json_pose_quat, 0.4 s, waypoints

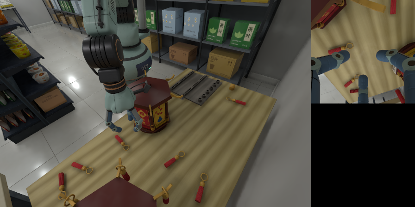R 371 -424 178, 9 -7 -99, 54 -84 10, 51, tips 0 -33 146, 29 17 147, -29 17 147. Base. Camera 649 -595 562, -47 55 -69, 81 58 -8
{"arm": {"position": [0.371, -0.424, 0.178], "rotation": [0.044, 0.958, 0.282, 0.032], "gripper": 0.051, "thumb": [0.000, -0.033, 0.146], "index": [0.029, 0.017, 0.147], "middle": [-0.029, 0.017, 0.147]}, "base": [0.000, 0.000, 0.000]}

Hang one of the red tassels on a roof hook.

{"arm": {"position": [0.306, -0.443, 0.089], "rotation": [-0.009, 1.000, 0.000, 0.014], "thumb": [0.000, -0.034, 0.146]}}
